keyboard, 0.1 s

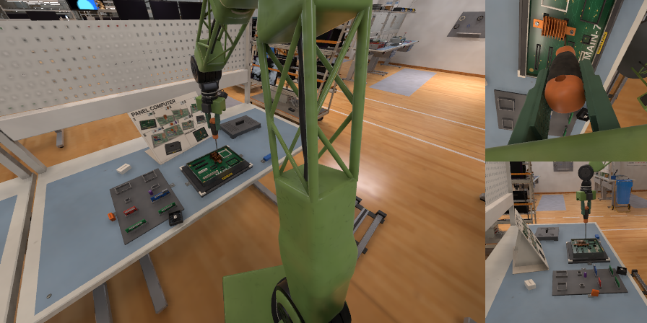R -128 375 646, 0 100 0, 92 0 -39, 31. Base. Camera 618, 0 66 75, 100 0 0

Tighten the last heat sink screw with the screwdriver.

> d2 f1 s3 q8 x9
